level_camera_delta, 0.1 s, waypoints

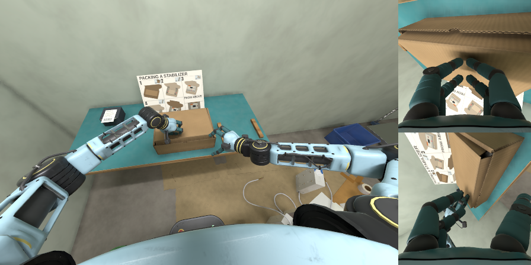R 68 499 356, -63 45 64, 8 85 -52, 88, tips 16 -13 130, 19 91 116, -19 88 118, -19 -6 129. L -116 563 439, 32 86 40, -94 35 -1, 4, tips 18 10 131, 19 -10 131, -19 -10 131, -19 11 131. Base. Head -9 53. Camera 723, 0 80 60, 100 0 0

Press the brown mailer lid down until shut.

R499500500501500500500t500500500i500500500m500500500r500502500 L514519496501500500502t501502500i500499500m500500500r500500500 B499499500 E499500
